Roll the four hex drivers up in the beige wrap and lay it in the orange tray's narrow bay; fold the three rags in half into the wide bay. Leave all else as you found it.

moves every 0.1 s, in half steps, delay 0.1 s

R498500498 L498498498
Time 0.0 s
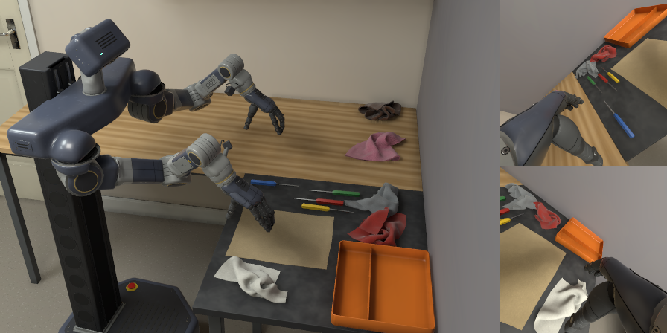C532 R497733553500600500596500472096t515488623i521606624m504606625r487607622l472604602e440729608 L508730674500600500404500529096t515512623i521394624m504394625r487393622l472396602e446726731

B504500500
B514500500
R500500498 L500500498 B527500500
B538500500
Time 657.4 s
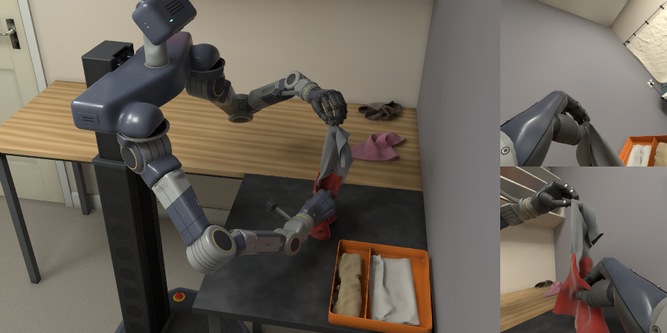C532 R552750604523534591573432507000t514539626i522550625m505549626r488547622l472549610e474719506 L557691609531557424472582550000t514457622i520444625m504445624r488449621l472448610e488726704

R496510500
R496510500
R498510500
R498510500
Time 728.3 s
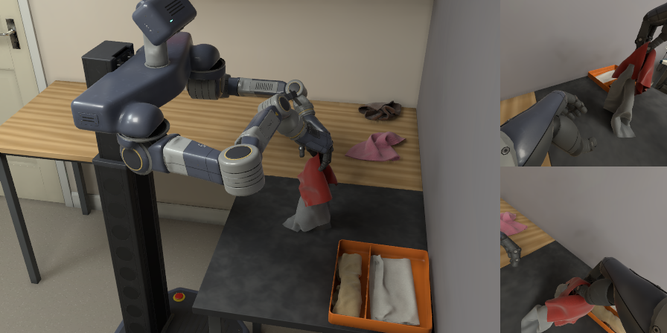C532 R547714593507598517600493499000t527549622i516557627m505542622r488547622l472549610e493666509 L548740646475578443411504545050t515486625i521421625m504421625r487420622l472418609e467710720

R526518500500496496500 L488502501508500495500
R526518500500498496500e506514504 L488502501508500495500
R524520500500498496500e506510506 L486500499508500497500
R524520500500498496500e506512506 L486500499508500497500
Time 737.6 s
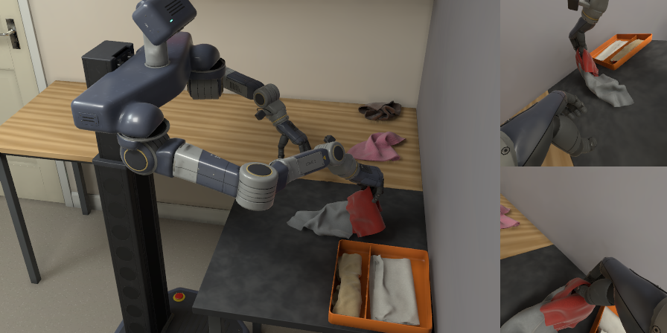C532 R586743595514597519597483514000t527549622i516557627m505541622r488547622l472549610e501685522 L532747646494598479411504545050t515486625i521421625m504421625r487420622l472418609e458695725

R516530505 L524494522494506502500
R515528507498500498500 L522494522494506502500
R514528505496502498500 L519494519496504504500
R512530505 L517496517496504504500
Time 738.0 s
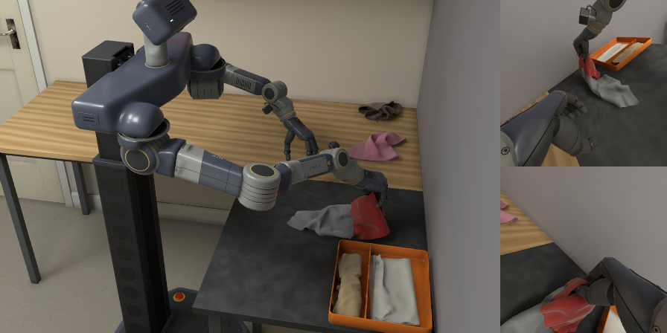C532 R590750597514597518597483514000t527549622i516557627m505541622r488547622l472549610e503689527 L537746651491597476413504548050t515486625i521421625m504421625r487420622l472418609e459693726

R514528507496500500500 L517496517496504502500
R514530507496500500500 L515496517494504502500e510500499
R512530507496502498500 L515496515494504504500e510500501
R512532507496502498500 L515494515496502504500
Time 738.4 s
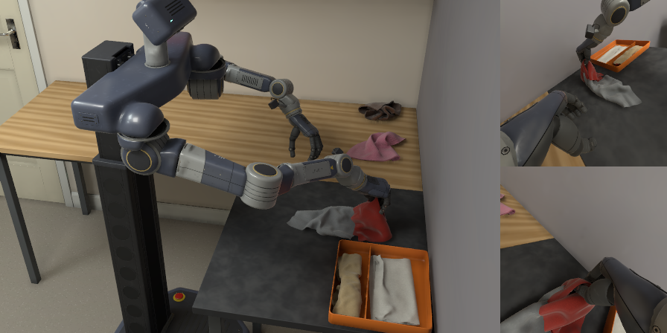C532 R593757598515598515598483514000t527549622i516557627m505541622r488547622l472549610e504692533 L541745655488595472414504551050t515486625i521421625m504421625r487420622l472418609e460693726

R510532507496500498500 L513494513496502502500
R510530507496500498500 L511494511496502502500
R504518502 L508496507
R500504500498500500500
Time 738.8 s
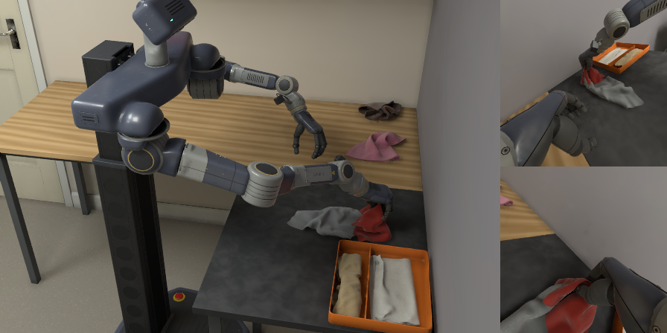C532 R596764600516598512597483514000t527549622i516557627m505541622r488547622l472549610e504696540 L544744657485594469415504552050t515486625i521421625m504421625r487420622l472418609e462694726

hold
hold
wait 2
Rt490510496i503481494m499504502r499503501l499502500
Rt489493501i504495498m499516504r499508501l496512501
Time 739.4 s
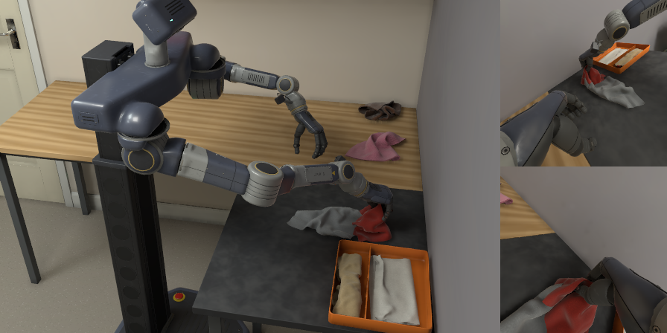C532 R596764600516598511597483515000t527549622i516557627m505541622r488547622l472549610e505696541 L545744658485594469415504552050t515486625i521421625m504421625r487420622l472418609e463695726

Rt488474502i504512499m499533506r499526502l499526501
Rt488470502i503521499m500531502r499525500l501524500
Rt493473500i501519499m501520499r501517499l502516499
Rt498487499i501512499r501509498l502508498
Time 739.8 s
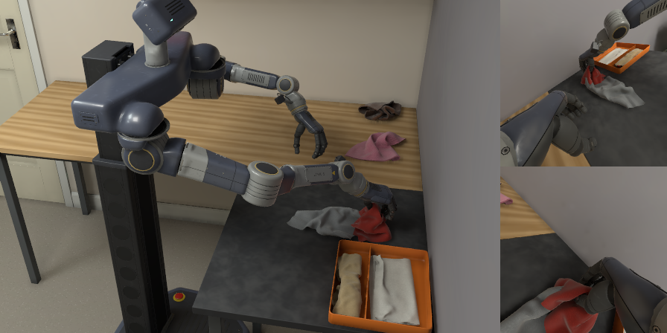C532 R596764600516598511597483515025t517528625i520567626m504570627r486569623l471572611e505696541 L545744658485594469415504552050t515486625i521421625m504421625r487420622l472418609e463695726

Ri500504499
hold
Rt500500501
hold
hold
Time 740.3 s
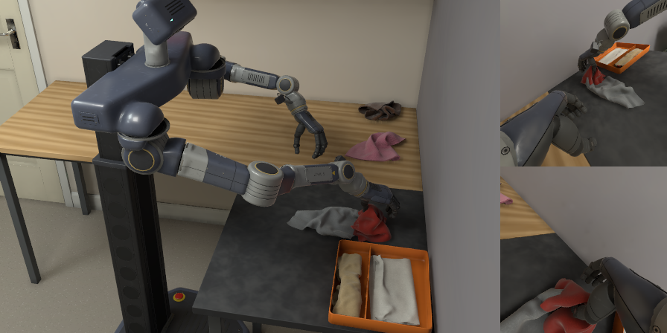C532 R596764600516598511597483515048t515515624i521578625m505578625r487578621l472580609e505696541 L545744658485594469415504552050t515486625i521421625m504421625r487420622l472418609e463694726

hold
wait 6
R494474500500502502500e506480498
R490450501498504504500
R488444501496506504500
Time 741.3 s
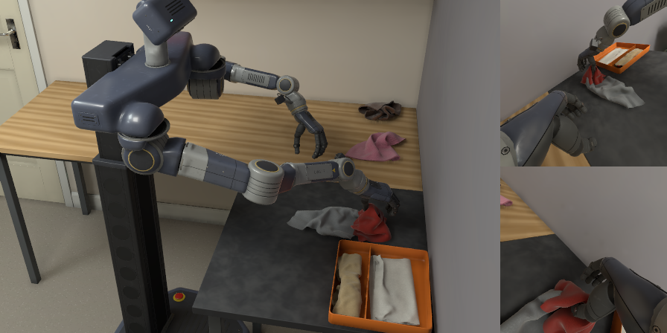C532 R596760600515598510598484514047t515516625i521578625m505578625r487578621l472580609e505695541 L545744658485594469415504552050t515486625i521421625m504421625r487420622l472418609e463695726

R484452503498506504500
R480458504498506504500
R476464504498506504500
R472468502498508504500
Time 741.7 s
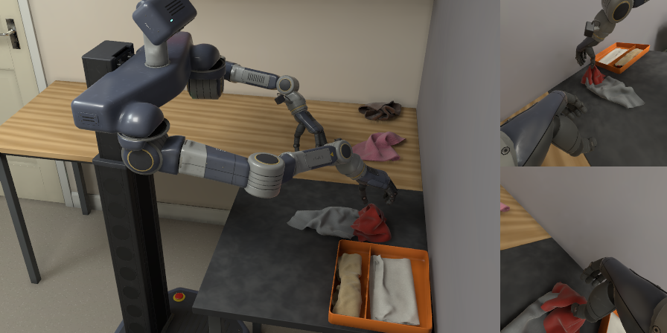C532 R592751601512599508599487509047t515516625i521578625m505578625r487578621l472580609e506688538 L545744658485594469415504552050t515486625i521421625m504421625r487420622l472418609e463695726

R468470502500508506500e502474494
R462474501500508506500
R456478501498510504500
R450484500498510504500
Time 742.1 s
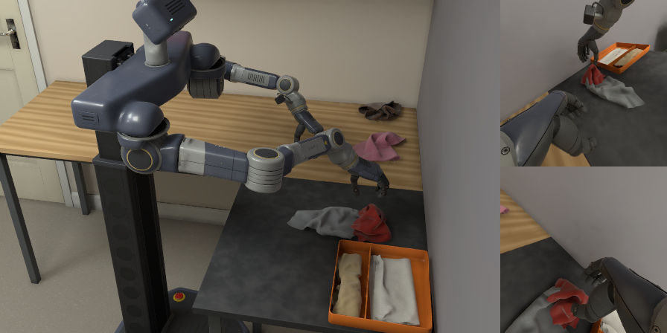C532 R585745601509599506600491503047t515516625i521578625m505578625r487578621l472580609e506683536 L545744658485594469415504552050t515486625i521421625m504421625r487420622l472418609e463694726

R452486500500510504500
R470492500500506504500
R488498499
hold
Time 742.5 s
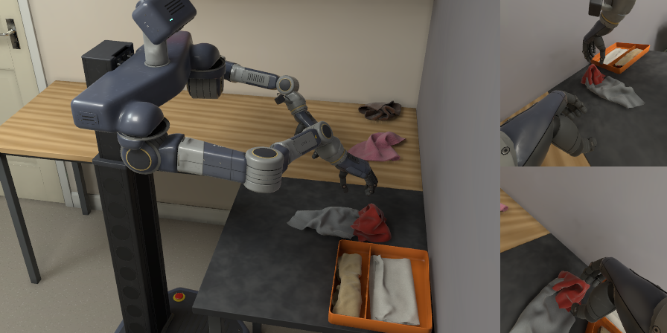C532 R577743601508600505600493497047t515516625i521578625m505578625r487578621l472580609e505681533 L544744658485594469415504552050t515486625i521421625m504421625r487420622l472418609e463694726

R498498500500500500500
hold
R492500499t500505499i500496500m499496500r500496500l500495500
R470504502500506502500t500513499i500488500m499488500r500488500l500488500e498496496
R446510502502512502500t500512500m500488500l500494500e500494496
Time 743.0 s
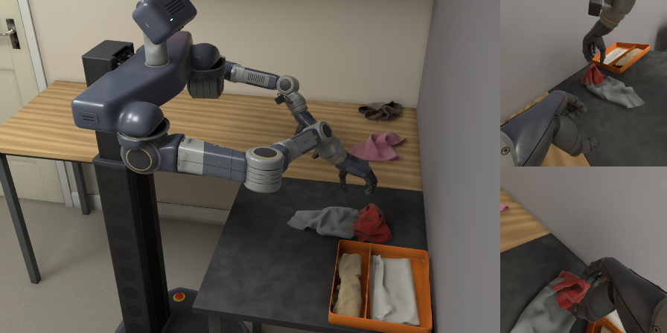C532 R577743602507600505600493497046t515517625i521577625m504577625r487577621l472579609e505681533 L545744658485594469415504552050t515486625i521421625m504421625r487420622l472418609e463694726

R436514503502514502500t500502500i500499500m501500500r500495500l500496500e498500494
R436516501500512502500t501508498i500497499m500499499r500497500l500497500e498506496
R440518501500512502500t500501500i500499500m500499500e500504500
R442524502500514504500t501508498i500494499m500495499
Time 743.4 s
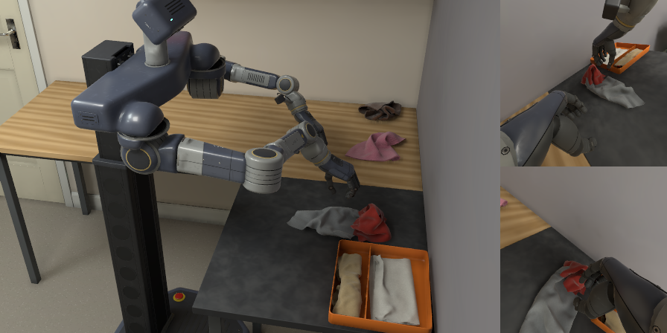C532 R564746603506600505599495488028t515527624i521569625m504570625r487567622l472570609e505680531 L545744658485594469415504552050t515486625i521421625m504421625r487420622l472418609e463694726

R446522504500514504500t501512497i500493499m500494499
R448522504500514502500t500498501i500499501m500499501
R450524504500514500500t499499500i500501500m500500501
R454528504500514502500t499492502i500503501e503518518
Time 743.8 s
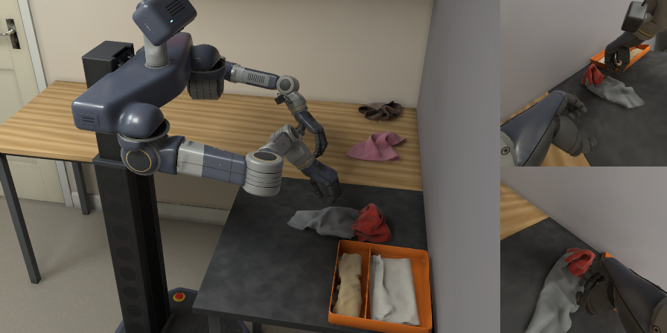C532 R553751603505600504597496477012t516536622i521562624m504564625r487565621l472568609e505683532 L545744658485594469415504552050t515486625i521421625m504421625r487420622l472418609e463695726

R456530505500514502500e503516518
R458532505500514500500e502520522
R458536505500514500500e500528520
R462538503500514502500e500526522
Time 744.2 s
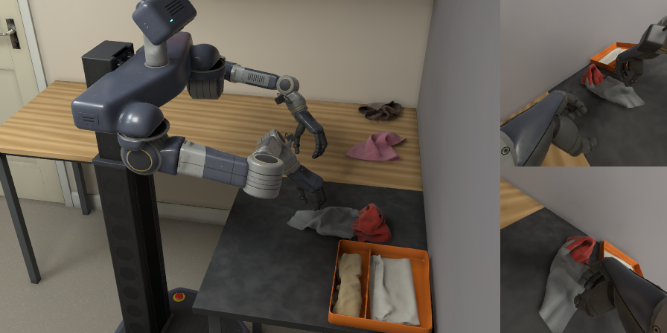C532 R543758604505600504594497467021t515529624i521565625m504565625r487565621l472568609e505688536 L545744658485594469415504552050t515486625i521421625m504421625r487420622l472418609e463695726

R464540503500516502500
R468538504500514500500
R482524503500508500500
hold
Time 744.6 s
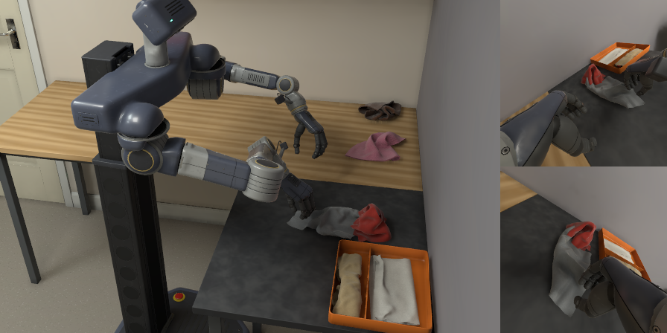C532 R535767605505600503590497456022t515528624i521565625m504565625r487565621l472568609e505694541 L545744658485594469415504552050t515486625i521421625m504421625r487420622l472418609e463695726

hold
hold
R496510498
R494522498
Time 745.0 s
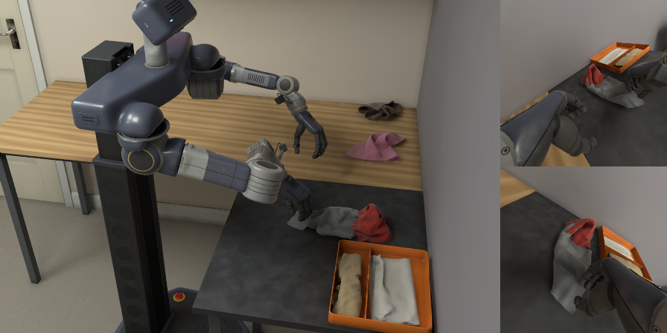C532 R535768606504600503589498455022t515528624i521565625m504565625r487565621l472568609e505695541 L545744658485594469415504552050t515486625i521421625m504421625r487420622l472418609e463695726

R494526498
R494524498
R496524498e498510506
R498522498e499506508
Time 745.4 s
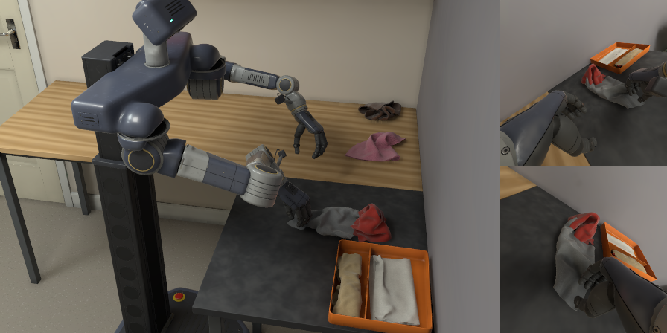C532 R534774605504600503589498455022t515528624i521565625m504565625r487565621l472568609e504698541 L545744658485594469415504552050t515486625i521421625m504421625r487420622l472418609e463695726

R498514500
hold
Rm500501500
hold
Rt500504500i500495500m500496500r500496500l500496500
Rr500495500l500495500
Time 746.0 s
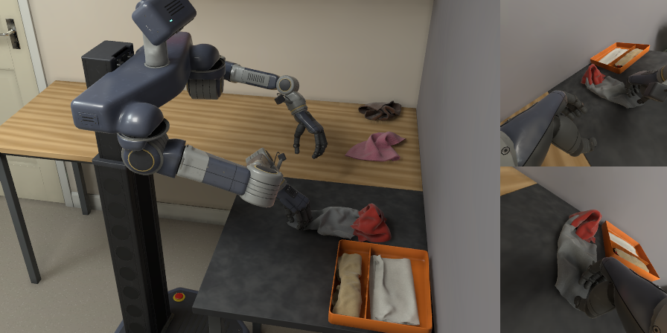C532 R534776605504600503589498455022t515529624i521565625m504565625r487565621l472568609e504699542 L545744658485594469415504552050t515486625i521421625m504421625r487420622l472418609e463695726

Ri500494500m500495500r500495500l500495500
Rt500503500i500494500m500495500r500495500l500495500
Rt500503500i500494500m500495500r500495500l500495500
Rt500503500i500494499m500495500r500495500l500495500
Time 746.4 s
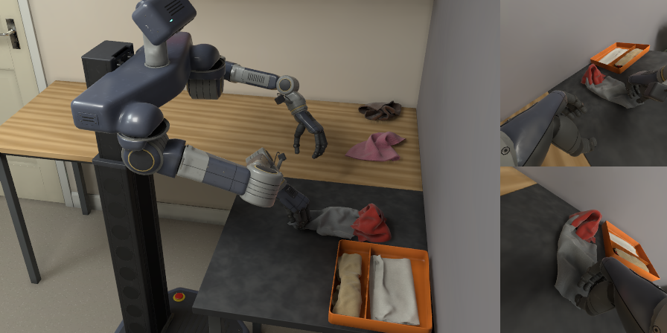C532 R534776605504600503589498455012t515532624i521559626m504559625r487559622l472562609e504699542 L545744658485594469415504552050t515486625i521421625m504421625r487420622l472418609e463695726

Rt500504500i500494499m500495500r500495500l501495500
Ri500495500m500495500r500495500l501495500
Rt500504500i500496500m500496500r500495500l500495500
Rt500504500i500495499m500496500r500495500l500495500
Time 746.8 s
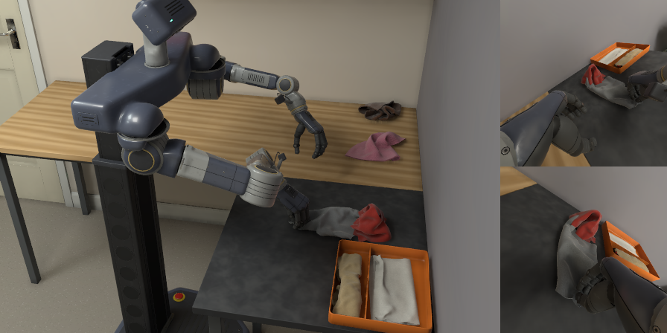C532 R534776605504600503589498455002t515536624i521552625m504553625r487554622l472556609e504699542 L545744658485594469415504552050t515486625i521421625m504421625r487420622l472418609e463695726

Rt500505500m500495500r500496500l500495500
hold
Rt501510497i499493498m500498499
Rt502518494i499489496m500496498
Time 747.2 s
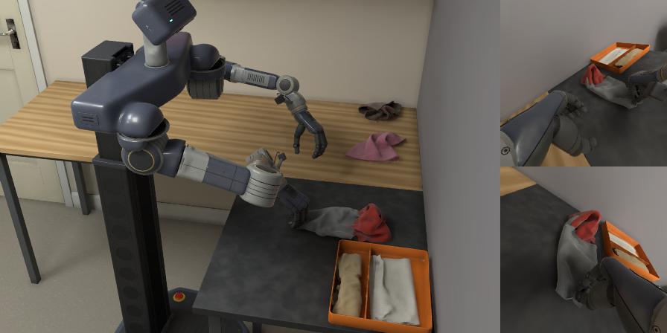C532 R534776605504600503589498455000t515537625i521551626m504549626r487548622l472550609e504699542 L544744658485594469415504552050t515486625i521421625m504421625r487420622l472418609e463695726

Rt502524491i498485494m501494497
hold
hold
hold
hold
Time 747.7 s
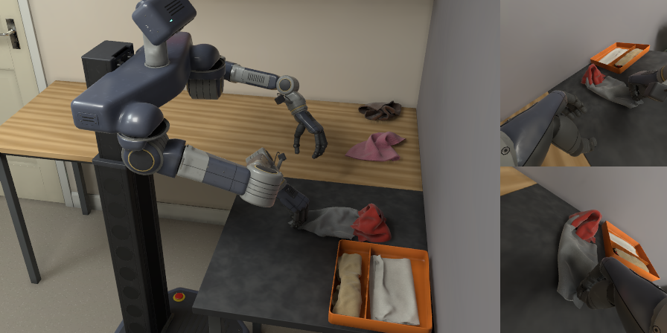C532 R534776605504600503589498455000t514542624i519548625m505547625r487547622l472549609e504699542 L545744658485594469415504552050t515486625i521421625m504421625r487420622l472418609e463695726

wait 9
R498490498
R500478498
R502472498
R502472498
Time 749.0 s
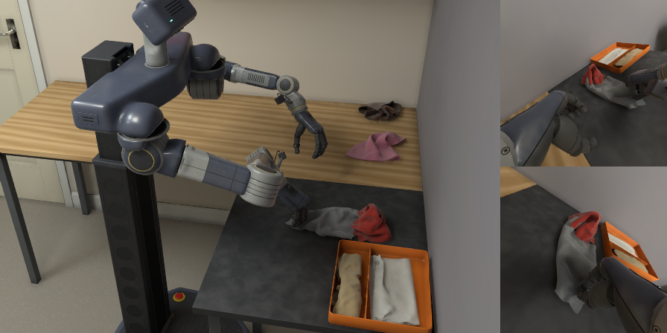C532 R534774605504600503589498455000t513541624i519549625m505547625r487547622l472549609e504698542 L545744658485594469415504552050t515486625i521421625m504421625r487420622l472418609e463695726

R502470498
R502472498
R502472498t503511496i502495498m499500499r500503500l500504500e504482498
R502472498e504480498
